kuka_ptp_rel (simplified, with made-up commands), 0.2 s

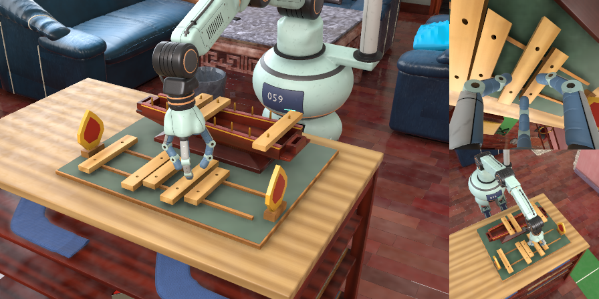R joints -3 60 44 7 69 -90, 674 63 68, 0 11 -99, -1 99 11, 48, tips 0 -32 147, 27 16 146, -27 16 147. Torso joints 289. Base. Camera 1544 682 711, -75 -45 -49, -52 85 1

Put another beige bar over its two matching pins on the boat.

PTP_REL {A1 -0.06, A2 0.16, A3 1.74, A4 0.09, A5 -1.82, A6 -0.67}
GRIP(47.2)
